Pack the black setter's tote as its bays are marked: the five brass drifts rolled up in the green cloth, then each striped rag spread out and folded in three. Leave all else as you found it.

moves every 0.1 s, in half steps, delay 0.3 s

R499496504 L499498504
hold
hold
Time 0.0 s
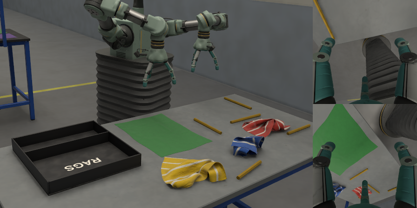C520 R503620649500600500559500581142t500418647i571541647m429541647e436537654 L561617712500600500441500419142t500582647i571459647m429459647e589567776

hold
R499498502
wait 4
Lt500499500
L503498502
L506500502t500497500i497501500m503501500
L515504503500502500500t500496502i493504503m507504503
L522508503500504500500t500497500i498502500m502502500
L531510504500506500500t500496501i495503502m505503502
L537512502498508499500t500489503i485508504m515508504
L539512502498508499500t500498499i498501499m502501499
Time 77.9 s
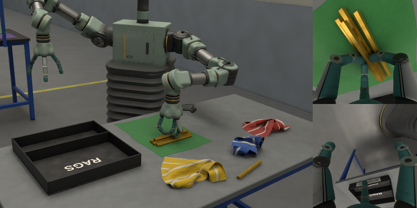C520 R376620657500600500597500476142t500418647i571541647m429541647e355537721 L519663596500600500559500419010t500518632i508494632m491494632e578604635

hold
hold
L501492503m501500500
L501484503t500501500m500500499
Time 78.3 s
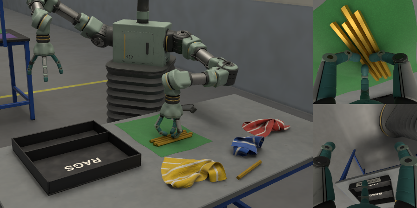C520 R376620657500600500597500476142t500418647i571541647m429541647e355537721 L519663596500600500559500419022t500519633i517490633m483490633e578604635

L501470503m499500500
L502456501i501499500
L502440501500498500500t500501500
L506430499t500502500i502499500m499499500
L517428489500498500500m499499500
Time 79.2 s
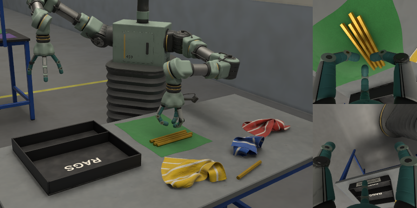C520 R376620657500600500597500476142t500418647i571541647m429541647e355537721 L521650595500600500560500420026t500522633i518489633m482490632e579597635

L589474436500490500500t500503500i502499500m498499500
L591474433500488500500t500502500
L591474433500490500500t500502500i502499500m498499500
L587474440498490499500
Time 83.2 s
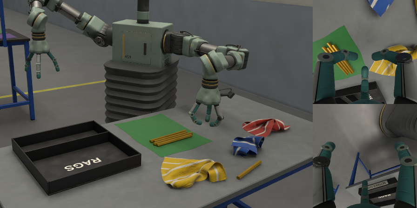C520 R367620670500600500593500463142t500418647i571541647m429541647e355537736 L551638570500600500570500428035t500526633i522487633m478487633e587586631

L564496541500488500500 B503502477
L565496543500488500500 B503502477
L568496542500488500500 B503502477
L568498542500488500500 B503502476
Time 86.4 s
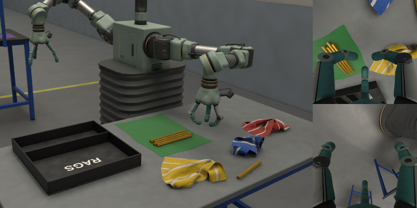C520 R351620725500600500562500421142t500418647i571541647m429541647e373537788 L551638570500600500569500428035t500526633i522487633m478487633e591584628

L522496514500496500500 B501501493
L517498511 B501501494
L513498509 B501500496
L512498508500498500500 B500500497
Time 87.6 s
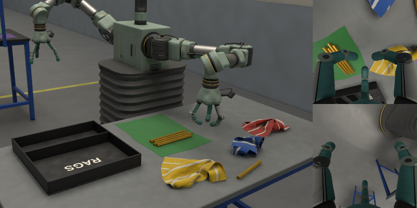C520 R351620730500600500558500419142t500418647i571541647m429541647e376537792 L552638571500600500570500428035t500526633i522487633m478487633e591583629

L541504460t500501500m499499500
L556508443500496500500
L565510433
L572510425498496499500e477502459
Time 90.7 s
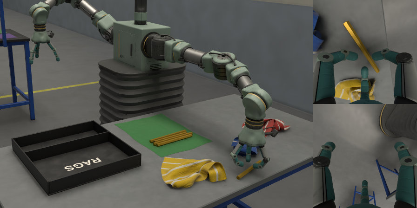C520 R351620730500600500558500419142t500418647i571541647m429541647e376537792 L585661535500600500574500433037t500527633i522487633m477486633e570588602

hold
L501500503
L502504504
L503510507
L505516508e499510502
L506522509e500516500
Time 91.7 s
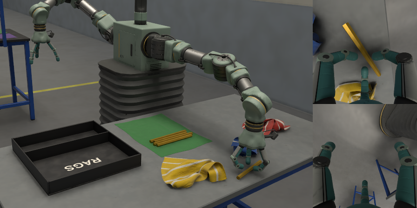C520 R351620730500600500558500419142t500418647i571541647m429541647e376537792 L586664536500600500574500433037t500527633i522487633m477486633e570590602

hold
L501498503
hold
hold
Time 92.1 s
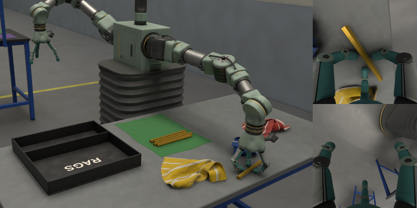C520 R351620730500600500558500419142t500418647i571541647m429541647e376537792 L587667536500600500574500433037t500527633i522487633m477486633e570591603

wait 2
Li501500500
L501498503
hold
Lt500495500i495502500m504503500
hold
Lt500495500i495502500m504503500
Lt500497500i496503500m504502500
Lt500497500i496503500m504502500
L501498503t500497500i496503500m504502500
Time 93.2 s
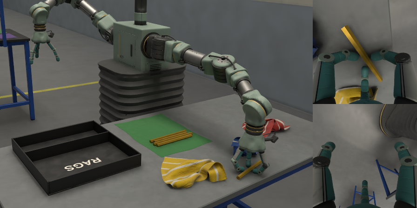C520 R351620730500600500558500419142t500418647i571541647m429541647e376537792 L587667536500600500574500433029t500522633i519489633m480489633e570591602

Lt500496500i496503500m504502500
Lt500501500i496503500m504502500
Li495503500m504503500
Lm504503500
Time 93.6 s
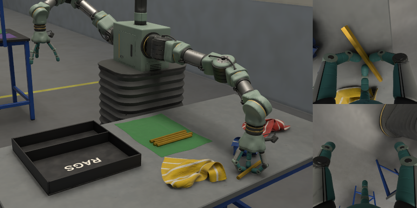C520 R351620730500600500558500419142t500418647i571541647m429541647e376537792 L587667536500600500574500433021t500519633i515491633m484491633e570591602

Li495503500m504503500
Li495503500m505503500
Lm505503500
Li495503500m505503500
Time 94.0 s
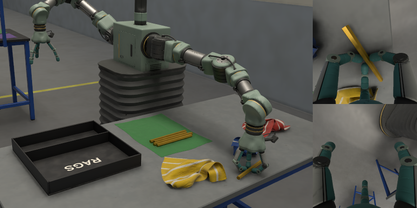C520 R351620730500600500558500419142t500418647i571541647m429541647e376537792 L587667536500600500574500433016t500521633i511493633m488493633e570591602

Li496503499m505503499
L501498503t500496499i498502498m502502498
Lt500492496i494504494m506504494
Lt500489495i490506491m510506491
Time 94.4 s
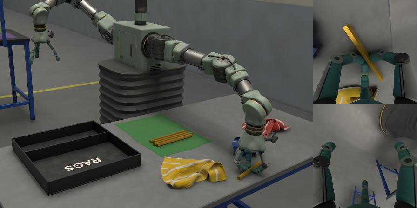C520 R351620730500600500558500419142t500418647i571541647m429541647e376537792 L587667536500600500574500433010t500522633i507495634m493495634e570591602

Lt500490495i490507491m510507491
Lt500490495i489507491m511507491
L501498503
Lt500492496i491506493m509506493
Lt500495498i495504496m505504496
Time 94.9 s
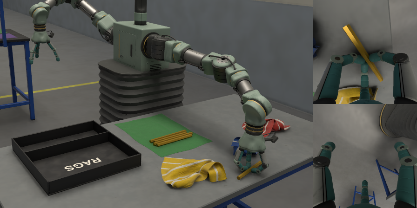C520 R351620730500600500558500419142t500418647i571541647m429541647e376537792 L587667536500600500574500433008t500520633i506496633m493495633e570591602

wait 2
L501496503
L501492503
L501488503
L501482503
L501478503
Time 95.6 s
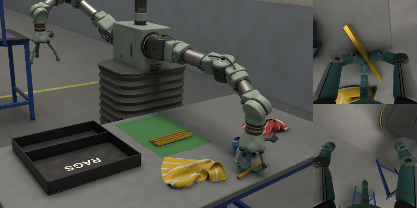C520 R351620730500600500558500419142t500418647i571541647m429541647e376537792 L587667536500600500574500433008t500520633i507495633m493495633e570591602

L501476503500498500500
L499474504
L499474502
L501478503
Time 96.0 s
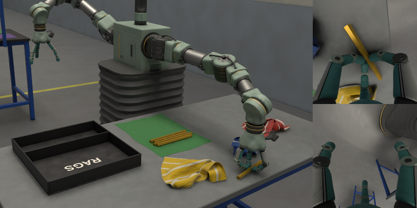C520 R351619730500600500558500419142t500418647i571541647m429541647e376537792 L587665536500600500574500433007t500519633i507496633m493495633e570591603

L499484502
L501488503
hold
hold
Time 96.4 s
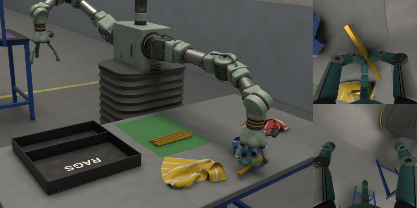C520 R351620730500600500558500419142t500418647i571541647m429541647e376537792 L587662536500600500575500434007t500519633i507496633m493495633e571589603

hold
hold
L499492504
L499486504
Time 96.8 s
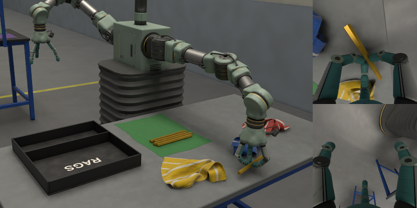C520 R351620730500600500558500419142t500418647i571541647m429541647e376537792 L587661536500600500575500434007t500519633i507496633m493495633e571589603

L499474504
L499462504
L499448504
L496436507
L489428514500502500500
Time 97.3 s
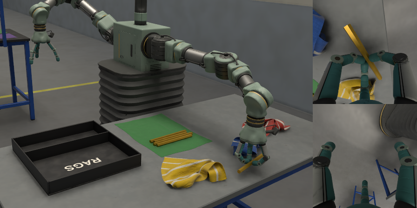C520 R351620730500600500558500419142t500418647i571541647m429541647e376537792 L587659536500600500575500434007t500519633i507496633m493495633e572589604

L478426524
L458440542500504500500
L439460558e550488559
L424480570500506500500
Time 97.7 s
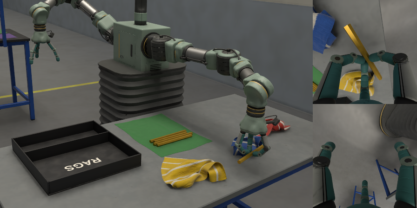C520 R351620730500600500558500419142t500418647i571541647m429541647e376537792 L585648538500600500575500433007t500519633i507496633m493495633e575584607

L417490577499506502500
L412496581499506502500
L408498583500506500500
L404498585502506501500e524508537
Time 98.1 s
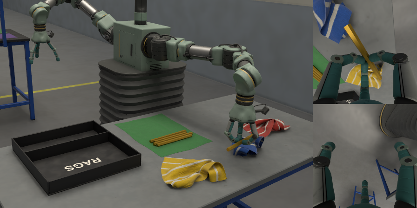C520 R351619730500600500558500419142t500418647i571541647m429541647e376537792 L576644546500600500573500432007t500519633i507496633m493495633e581582615

L402500589502506501500
L403500590502506501500
L403498590500508500500
L405498588e508512513
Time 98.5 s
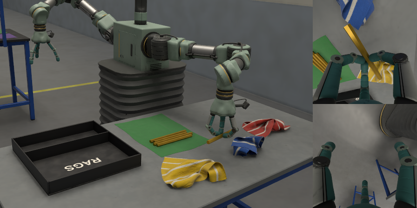C520 R351620730500600500558500419142t500418647i571541647m429541647e376537792 L559644560501600500571499429007t500519633i507496633m493495633e588583625

L406498587501506503500e500518500
L408498583501506503500
L410498580502506501500
L413500579502506501500
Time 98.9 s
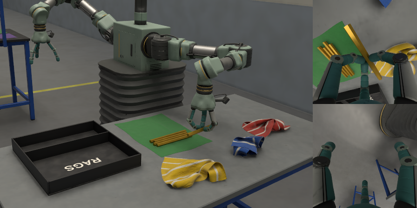C520 R351620730500600500558500419142t500418647i571541647m429541647e376537792 L543644574501600499568499427007t500519633i507496633m493495633e590585627

L418506578500506500500
L428520570500506500500e482520472
L440536559
L458548542
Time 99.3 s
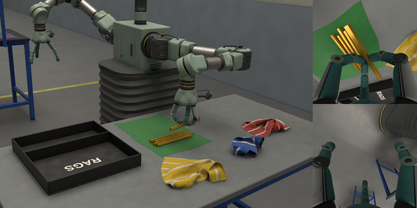C520 R351620730500600500558500419142t500418647i571541647m429541647e376537792 L529645587501600500566499425007t500519633i507496633m493495633e588586624

L475550527
L489548514
L497542508
L499534504
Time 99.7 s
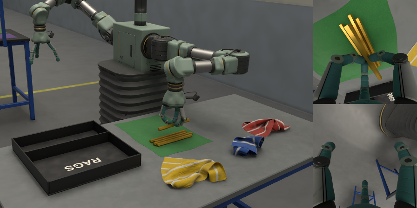C520 R351620730500600500558500419142t500418647i571541647m429541647e377538792 L520652595501600500564499423007t500519633i507496633m493495633e585589620

L502528501
L500520500
L502512501
hold
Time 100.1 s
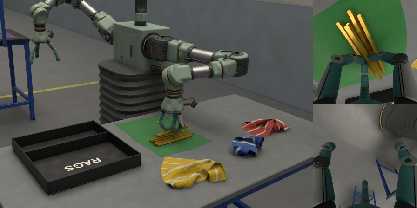C520 R351620730500600500558500419142t500418647i571541647m429541647e377538792 L520659595501600500564499423007t500519633i507496633m493495633e585590620

hold
hold
hold
L501498503
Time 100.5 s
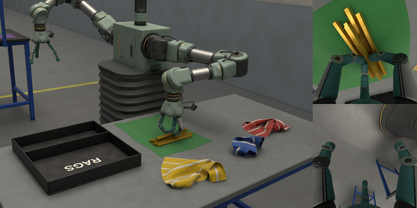C520 R351620730500600500558500419142t500418647i571541647m429541647e377538792 L520661595500600500564500423007t500519633i507496633m493495633e585590619

hold
L499502502
L500502500
L500504500
L502504501501502503500
L502504501
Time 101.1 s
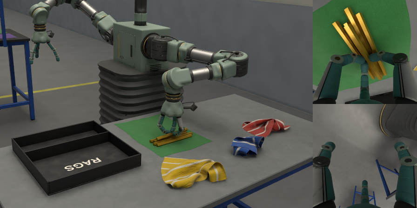C520 R351620730500600500558500419142t500418647i571541647m429541647e377538792 L520661595500600500564500423007t500519633i507496633m493495633e585590619

L502504501
L501502503500500500500
L501502503
hold
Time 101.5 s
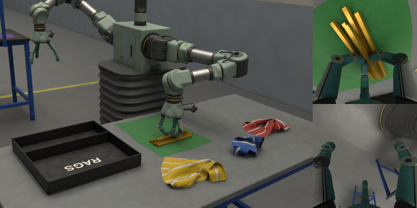C520 R351620730500600500558500419142t500418647i571541647m429541647e377538792 L520663595500600500564500423007t500519633i507496633m493495633e585591619

hold
Lt500496498
hold
hold
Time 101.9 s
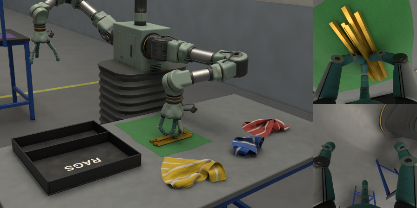C520 R351620730500600500558500419142t500418647i571541647m429541647e377538792 L520663595500600500564500423007t500519633i506496633m493495633e585591619

Li496503497m503503497
Lt500498499i502500498m498500498
L502498501t500499500i508496500m492497500
Lt500500501i510495500m491496500
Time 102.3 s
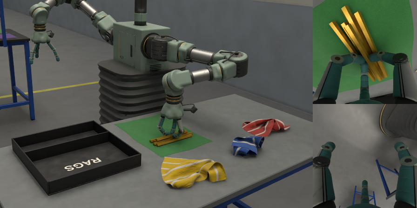C520 R351620730500600500558500419142t500418647i571541647m429541647e377538792 L520663595500600500564500423007t500519633i506496633m493495633e585591619

Lt500500501i509496501m491496501
Lt500501500i505498500m493497500
Li502499500m497499500
Lm500501500
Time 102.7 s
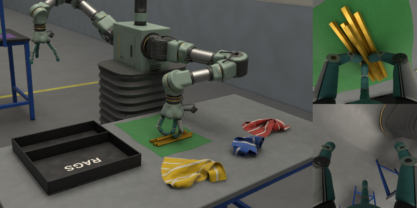C520 R351620730500600500558500419142t500418647i571541647m429541647e377538792 L520663595500600500564500423017t500518633i513492632m487492632e585591619

Lm501501500
hold
Lm501500500
hold
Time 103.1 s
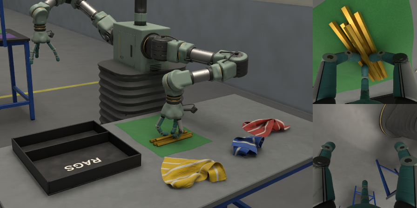C520 R351620730500600500558500419142t500418647i571541647m429541647e377538792 L520663595500600500564500423023t500519632i517491633m483490632e585591619

hold
L501490503
L501484503m499500500
L501470503e502504504
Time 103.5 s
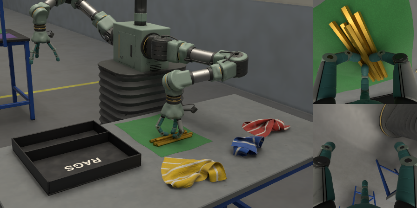C520 R351620730500600500558500419142t500418647i571541647m429541647e377538792 L520663595500600500564500423022t500519632i517490633m484491632e585591619

L501456503t500501500i501499500m499499500
L502440501m499499500
L503430502t500503500i503498500m497498500
L514428504500502500500t500503500
